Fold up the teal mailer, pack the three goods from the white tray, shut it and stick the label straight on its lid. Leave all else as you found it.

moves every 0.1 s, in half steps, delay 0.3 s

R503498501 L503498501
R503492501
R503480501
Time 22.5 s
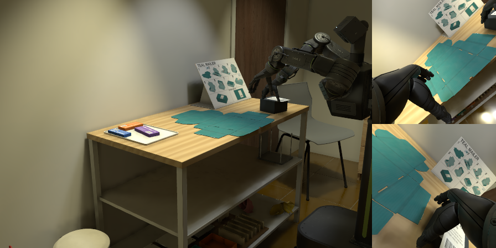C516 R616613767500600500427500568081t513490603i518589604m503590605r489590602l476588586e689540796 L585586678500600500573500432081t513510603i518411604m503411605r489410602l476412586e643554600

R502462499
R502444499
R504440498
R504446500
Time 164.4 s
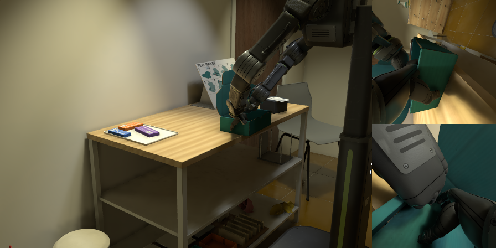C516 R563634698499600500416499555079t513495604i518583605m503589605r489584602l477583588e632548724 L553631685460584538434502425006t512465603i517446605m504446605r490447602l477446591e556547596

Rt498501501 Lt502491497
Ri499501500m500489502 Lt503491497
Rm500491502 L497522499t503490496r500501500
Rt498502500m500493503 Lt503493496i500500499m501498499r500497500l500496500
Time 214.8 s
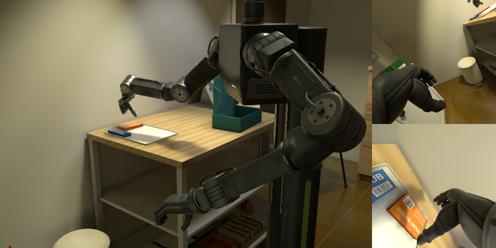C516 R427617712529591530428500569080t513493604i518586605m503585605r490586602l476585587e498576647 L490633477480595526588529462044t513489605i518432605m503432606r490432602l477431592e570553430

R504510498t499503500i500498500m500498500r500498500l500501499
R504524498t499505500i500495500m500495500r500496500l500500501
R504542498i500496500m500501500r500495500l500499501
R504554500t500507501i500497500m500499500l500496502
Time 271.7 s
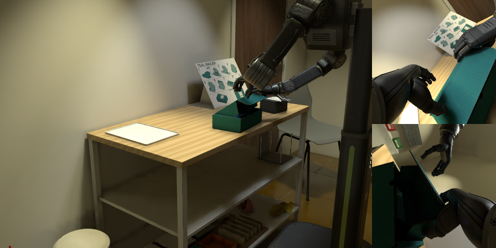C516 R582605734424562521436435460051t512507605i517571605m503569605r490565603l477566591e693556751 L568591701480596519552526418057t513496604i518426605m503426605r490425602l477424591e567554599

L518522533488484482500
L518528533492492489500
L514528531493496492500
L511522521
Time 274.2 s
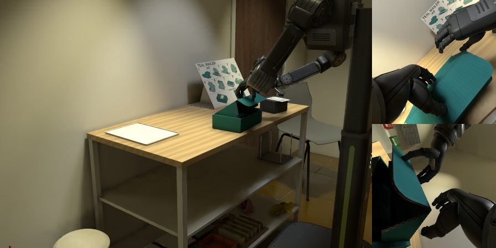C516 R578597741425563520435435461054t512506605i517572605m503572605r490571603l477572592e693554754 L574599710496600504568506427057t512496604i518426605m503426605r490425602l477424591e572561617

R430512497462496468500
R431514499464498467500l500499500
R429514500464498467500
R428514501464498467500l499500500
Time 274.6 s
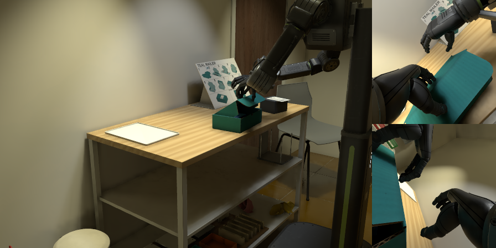C516 R565596743435576507426439470057t512505605i517574605m503574605r490574603l477576591e683560748 L574599710496600504568506427057t512496604i518426605m503426605r490425602l477424591e573562617

R427514499464496467500 Lt501499500
R428514498464496467500l500501500
R429518495468496470500
R439536483473498476500
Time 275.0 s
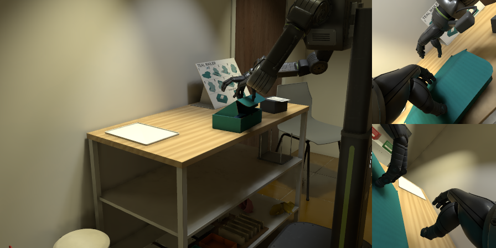C516 R554599742451586488416449481057t512505605i517574605m503574605r490574603l477575591e667561745 L574599710496600504568506427057t512496604i518426605m503426605r490425602l477424591e573561617

R449558469482500484500
R468574458491500491500
R486574458 L501500497501500502500
R502558467 L499502498506500506500
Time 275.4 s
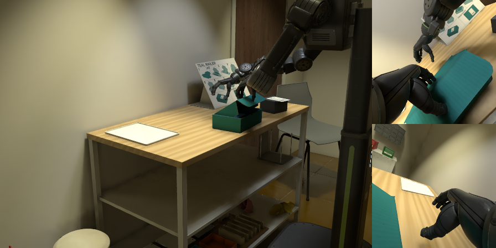C516 R542603741467589468408462488057t512504605i517574605m503574605r490574603l477576591e647557743 L574599710496600504568506427057t513495604i518426605m503426605r490425602l477424591e573561617

R513538477 L496506502513500511500
R512518489 L494514506518500517500t499499500
L489522508522500520500e508504482
L482526510518500517500
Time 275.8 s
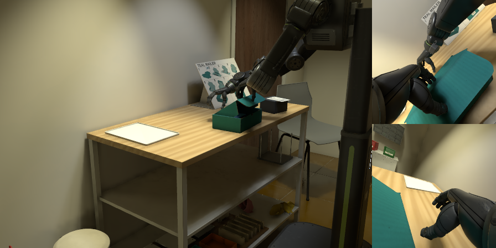C516 R537615734471589464407465489057t512504605i517574605m503574605r490574603l477576591e636555735 L573599710495600505568507427057t513496604i518426605m503426605r490425602l477424591e573562617

L477528512
R502500499 L478524514
L483518514t499496501
Rt501499500 L490516507505500504500t499494501
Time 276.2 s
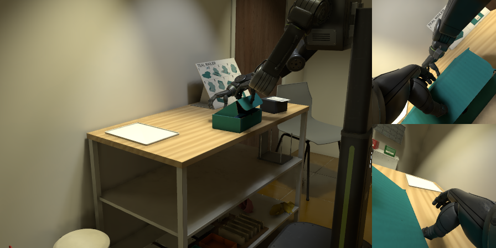C516 R539618733471589465407465490057t512505605i517574605m503574605r490574603l477576591e637556733 L571602711486598516567521429059t513497604i518426605m503426605r490425602l477424591e574562614

L497518499509500509500t499492501
Rt502499500 L507524492517500518500
L513528486524500523500t499490501
Rt502498499 L517526486524500523500t499489501
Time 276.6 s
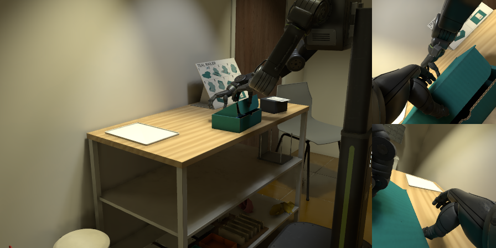C516 R539618733471589465407465489056t512505605i517574605m503574605r490574603l477576591e637556733 L568605713484597518566524429062t513501604i518426605m503426605r490425602l477424591e574563615

L517520486519500519500t499489500
L511512492511500512500
Rt502496500
Rt502495500 Lt499495500
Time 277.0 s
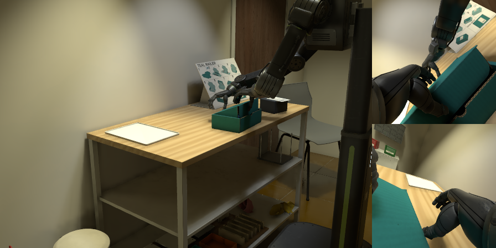C516 R539618733471589465407465489055t512506605i517574605m503574605r490574603l477576591e637556734 L570609712474592528563539433059t513497605i518426605m503426605r490425602l477424591e580565611

hold
Rt503495500 Lt500497500
hold
L498500501495500496500t500498500
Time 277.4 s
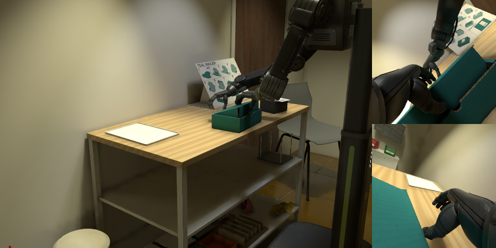C516 R539618733471589465407465489056t512506604i517574605m503574605r490574603l477576591e636556734 L571611711469589533561545435054t512493605i518426605m503426605r490425602l477424591e582566609

L498498501490500490500t500498500
Rt503496500 L498494501482500483500t500498500
L498492501476502477500t500498500e466486521
L500492500471502472500
L500496500471502472500
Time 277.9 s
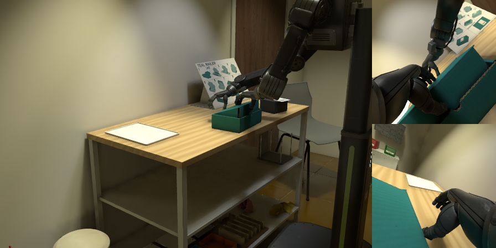C516 R539618733471589465407465489057t512505604i517574605m503574605r490574603l477576591e636556734 L571611711473592529563540433055t512494604i518426605m503426605r490425602l477424591e582566609

Rt503496500 L505508497474502478500
L507520496480502484500t499499500m500501501
L509528495486500487500
L507530496490500490500t500502500
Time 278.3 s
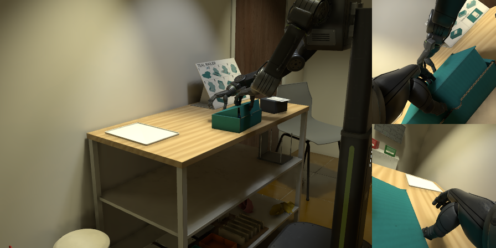C516 R539618733471589465407465489057t513504605i517574605m503574605r490574603l477576591e637556734 L571610711487598515567520428056t513493604i518425605m503425605r490425602l477424591e576564613

Rt502498499 L505526497492500493500t501503500
L504522498
L504516498m500501500
Rt501498500 L501512497499500498500
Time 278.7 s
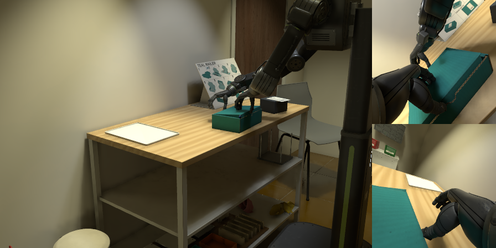C516 R539618733471589465407466489059t513503605i517574605m503574605r490574603l477576591e637556734 L572615710494600507567509427055t512494604i518426605m503425605r490425602l477424591e576563615

hold
Lm500502501
Lm500502501
Rt500499500
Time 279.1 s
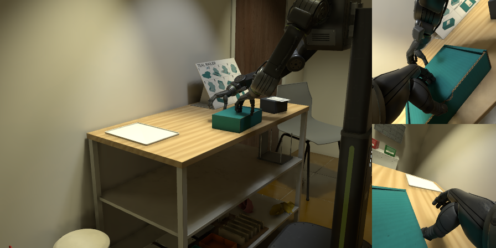C516 R539618733471589465407466489058t514504604i517574605m503574605r490574603l477576591e637556734 L572617710495600505567507426057t513496604i518426605m503425605r490425602l477424591e576564616

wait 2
R500494500t500505500i500494500m500494500r500495500l500493501 L504500498t500494500i500506500m500506500r500506500l500507501
R499486503t500511500i500488500m500489500r500490500l500487501 L504496498t500488500i500511500m500511500r500511500l500513501
R498470505t500512500i500488500m500488500r500489500 L502484499t500497500i500512500m500512500r500512500l500513500
R501454511t499510500i500495500m500495500r500495500l500497499 L502470499t500502500i500512500m500512500r500512500l500510500
R515434515501502502500t499503500i500497500m500496500r500495500l500498499 L500454500i500512500m500512500r500512500l500510500
R533424519500506504500t500503500i500498500 L502444499i500505500m500511500r500510500l500505500e480488502
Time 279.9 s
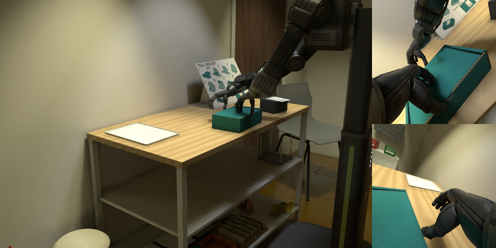C516 R539617733471589465407465489048t513508605i517569605m503569605r490570603l477569592e637556734 L573617710495600505567507426050t513493605i518431605m504429605r490430602l477431592e576564616

R562426518500512509500t500503500i500497500 L502448499i500506500m500505500r500505500l500505500
R589438518501516515500t500502500i500499500 L504458500t500497500i500502500m500500499r500503500
R615456515501524522500 L502474499t501481498i500509497m500502498
R630472514501530527500 Lt500497500i500501500m500502500
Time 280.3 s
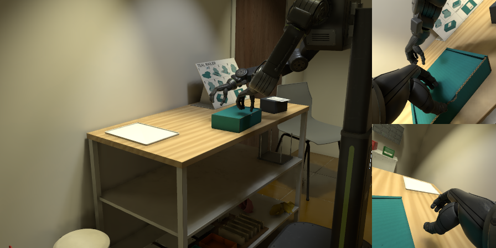C516 R540608735470589466407465491033t512516605i517562605m503562605r490562603l477563591e644557740 L572611710496600505567507426037t513495605i518445606m504444605r490445602l477444592e575563615

R640482511502534529500 Lt499496500m500503501
R639486509503534530500 Lt499496500
R632488508503532530500 L502500499t500487500
R618490509504530528500 Lt501486498i500506498m500503499
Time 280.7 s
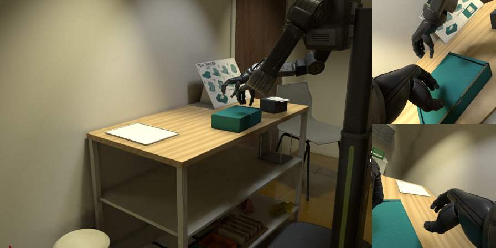C516 R556599739456585472411455502030t513518605i517560605m503561605r490561603l477563591e669562744 L573605710496600505567507426022t513484604i518451604m504447604r490448602l477446592e573562616

R592494507503524521500 Lt502474492i499514495m500507497
R565496506500516513500 Lt500498500i500499500m500499500
R535500502499508507500 Lt500497500i500499500m500499500
R516500500 Lt499507503i501493502m500496501
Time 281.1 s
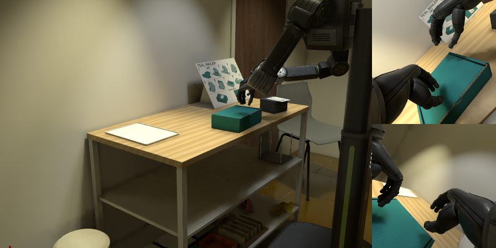C516 R578597741438577483422440517030t513518605i517560605m503561605r490561603l477563591e696563738 L573605710496600505567507426014t513476604i518449605m504449605r490448602l477446592e573562616

R506500499501502502500 Lm500498501
hold
Lt500502501
hold
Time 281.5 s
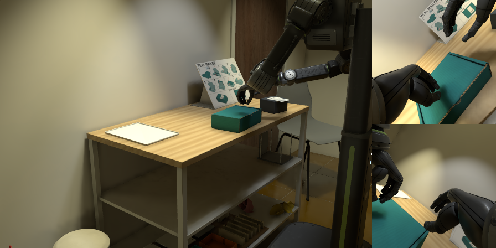C516 R586596742432573488427436523030t513518605i517560605m503561605r490561603l477563591e704560738 L573605710496600505567507426006t513469603i517452604m504450604r490448602l477446592e573562616

R512494501501502502500
R523486505499504503500
R551474514501508506500
R573464522501512511500
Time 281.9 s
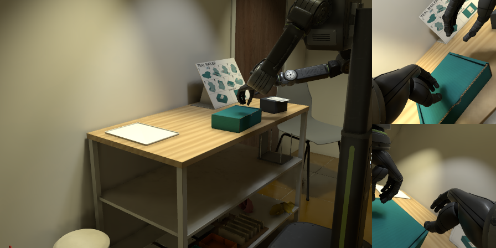C516 R587596742432573489427435523030t513518605i517560605m503561605r490561603l477563591e705560737 L573605710495600505567507426012t513473604i518449605m504448605r490448602l477446592e573562616

R596462530503516514500
R609466534502518517500
R618476541502520517500
R622486541502520517500
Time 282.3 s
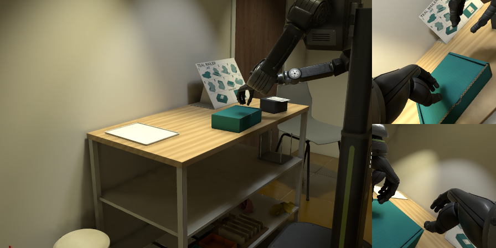C516 R593593744430571492430433525030t513518605i517561605m503561605r490561603l477563591e712557737 L573605710496600505567507426012t513473605i518449605m504448605r490448602l477446592e573562616

R623498542502520517500
R622508541503520519500
R620518542503520519500
R618530541502520517500
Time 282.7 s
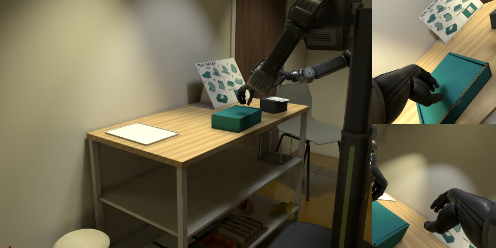C516 R613588751423564501440427532030t513518605i517561605m503561605r490561603l477563591e726542743 L573605710496600505567507426012t513473605i518449605m504448605r490448602l477446592e573562616

R611544545502520517500
R601560548501518515500
R582578551502516512500
R564592552503514510500
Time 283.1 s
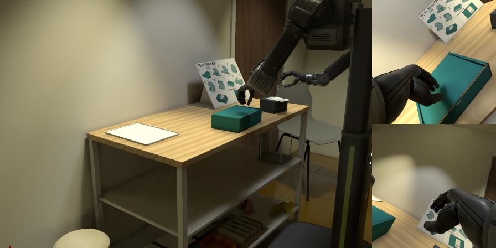C516 R633590759417555511452421537030t513518605i517561605m503561605r490561603l477563591e732532744 L573605710496600505567507426012t513473605i518449605m504448605r490448602l477446592e573562616

R545598549502512508500
R529594541501510506500
R515576528500508504500
R505556518
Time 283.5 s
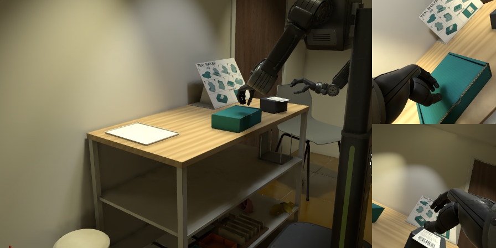C516 R648602768414548519462417540030t513518605i517561605m503561605r490561603l477563591e731538740 L573605710495600505567507426012t513473605i518449605m504448605r490448602l477446592e573562616

R500532509
hold
hold
hold
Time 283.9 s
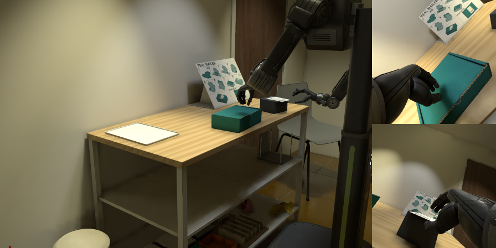C516 R652615774414544523467415541030t513518605i517561605m503561605r490561603l477563591e722550736 L573605710495600505567507426012t513473605i518449605m504448605r490448602l477446592e573562616

hold
R489498501
R478498505
R460498510
R449498512
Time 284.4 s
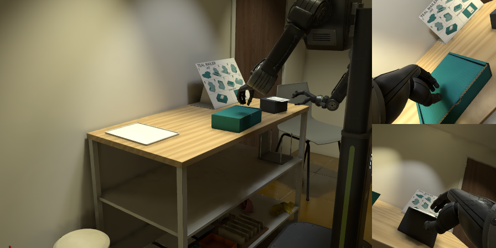C516 R652617775414545524467415542030t513518605i517561605m503561605r490561603l477563591e720552735 L573605710495600505567507426012t513473605i518449605m504448605r490448602l477446592e573562616

R448498512
R456498510
R467498506
R477498503
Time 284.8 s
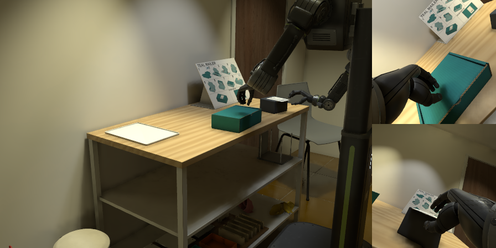C516 R646617777414545524467415542030t513518605i517561605m503561605r490561603l477563591e718553736 L573605710495600505567507426012t513473605i518449605m504448605r490448602l477446592e573562616

R487498500
hold
hold
hold
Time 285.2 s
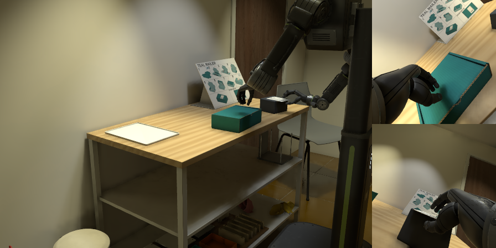C516 R640617779414545524467415542030t513518605i517561605m503561605r490561603l477563591e715555737 L573605710495600505567507426012t513473605i518449605m504448605r490448602l477446592e573562616

Rt500503500i500498500m500497500r500496500l500496500
Rt500505500i500495500m500495500r500494500l500494500
Rt500505500m500495500r500494500
Rt500505500i500495500m500495500r500494500l500495500
Rt500505500i500495500m500495500r500494500l500496500
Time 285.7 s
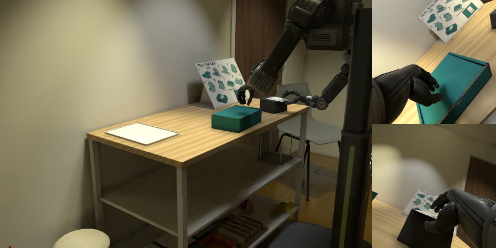C516 R639617779414545524467415542029t513519605i517560605m503560605r490560603l477562591e714555737 L573605710495600505567507426012t513473605i518449605m504448605r490448602l477446592e573562616

Rt500505500i500495500m500495500r500494500l500496500
Rt500505500i500495500m500495500r500494499l500496500
Rt500505500i500495500m500495500l500496500
Rt500505500i500495500m500495500r500499499l500496500
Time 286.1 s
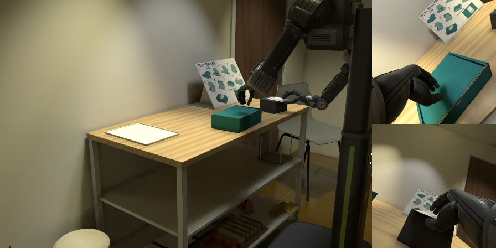C516 R639617779414545524467415542016t513525605i517554605m503554605r490552603l477555591e714555737 L573605710495600505567507426012t513473605i518449605m504448605r490448602l477446592e573562616

Rt500506500i500495500m500495500l500496500
Rt500500499i500495500m500498500l500496500
Rt500503499i500498500m500498499l500494500
Rt501507498i500498499m500496498l500494500
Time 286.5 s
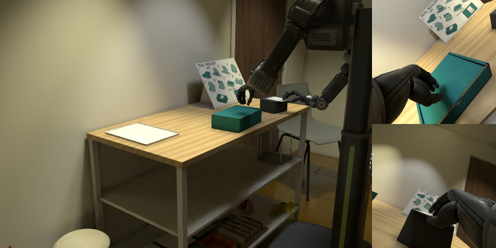C516 R639617779414545524467415542005t513530605i517548605m503548606r490550603l477551591e714555737 L573605710495600505567507426012t513473605i518449605m504448605r490448602l477446592e573562616

Rt501513496i500497498l500501500
Rt501514495i500496498m500495498r500498499l500499500
Ri500495498m501494497l500498499
Rt501510496m501493497l500498499
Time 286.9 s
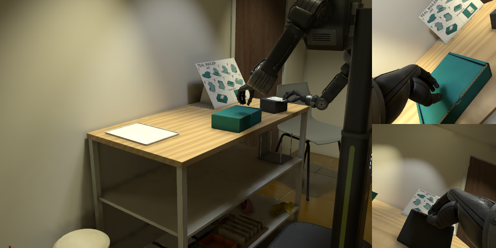C516 R639617779414545524467415541002t513531605i517544605m503548606r490550602l477546592e714555737 L573605710495600505567507426012t513473605i518449605m504448605r490448602l477446592e573562616

Rl500497499
Rl500498499
R501500497
R503496496
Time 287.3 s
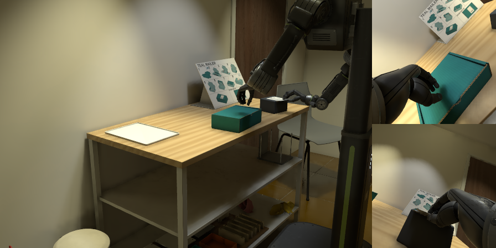C516 R639617779414545524467415541000t513535604i518544605m504548606r490549602l477547592e714555737 L573605710495600505567507426012t513473605i518449605m504448605r490448602l477446592e573562616

R505490497e511488508
R509482495e518482508
R512474493e525476509
R519468492m500496498l500501500
